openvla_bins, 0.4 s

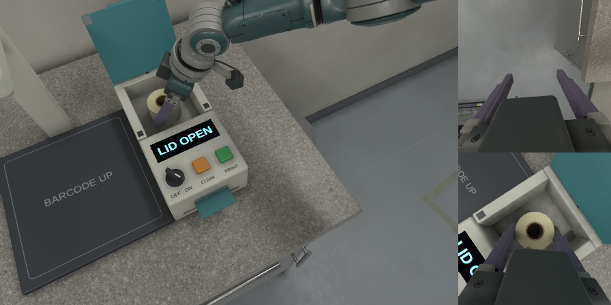R -127 -92 668, -43 35 83, 20 -86 47, 60. L 208 229 334, 2 48 88, -46 -77 43, 80. Camera 1514, -2 -48 -88

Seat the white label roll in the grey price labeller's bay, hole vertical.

128 128 128 127 127 128 225 128 128 128 128 128 128 255
